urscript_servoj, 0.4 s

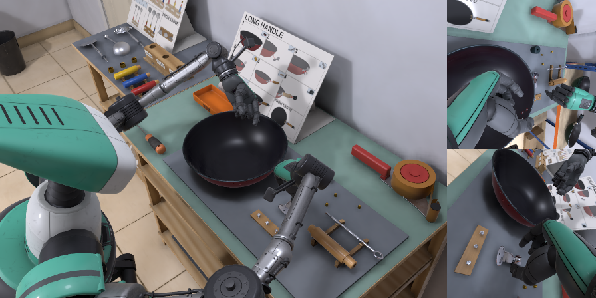R joints 119 27 -99 74 130 -60 -62, 612 8 103, 13 7 -99, -14 99 5, 21, tips 15 22 124, 15 72 125, 6 43 74, -10 40 66, -21 39 60. L joints 73 52 -25 81 108 -94 78, 589 234 196, -25 -95 -16, -59 2 81, 27, tips 15 -17 124, 15 -76 125, 6 -44 74, -10 -40 66, -22 -39 60. Torso joints 108. Base. Camera 298 -659 952, 17 71 -68, 95 -30 -8
servoj([2.0845, 0.4650, -1.7207, 1.2978, 2.2673, -1.0506, -1.0831]) # right
rq_move(200) # right
set_thumb([0.015, 0.022, 0.124]) # right
set_index([0.015, 0.072, 0.125]) # right
set_middle([0.006, 0.043, 0.074]) # right
set_ring([-0.010, 0.040, 0.066]) # right
set_little([-0.021, 0.039, 0.060]) # right
servoj([1.2790, 0.9115, -0.4388, 1.4077, 1.8933, -1.6324, 1.3635]) # left
rq_move(182) # left
set_thumb([0.015, -0.017, 0.124]) # left
set_index([0.015, -0.076, 0.125]) # left
set_middle([0.006, -0.044, 0.074]) # left
set_ring([-0.010, -0.040, 0.066]) # left
set_little([-0.022, -0.039, 0.060]) # left
set_torso([0.108])
set_base([0.000, 0.000, 0.0000])

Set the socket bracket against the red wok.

servoj([2.0119, 0.3367, -1.6958, 1.1342, 2.2573, -1.1313, -1.2750]) # right
rq_move(193) # right
set_thumb([0.015, 0.020, 0.124]) # right
set_index([0.015, 0.074, 0.125]) # right
set_middle([0.006, 0.043, 0.073]) # right
servoj([1.1496, 0.9220, -0.4382, 1.5378, 2.0095, -1.4101, 1.8902]) # left
rq_move(183) # left
set_thumb([0.015, -0.018, 0.124]) # left
set_ring([-0.010, -0.040, 0.067]) # left
set_little([-0.021, -0.038, 0.060]) # left
set_base([0.000, 0.000, -0.0004])
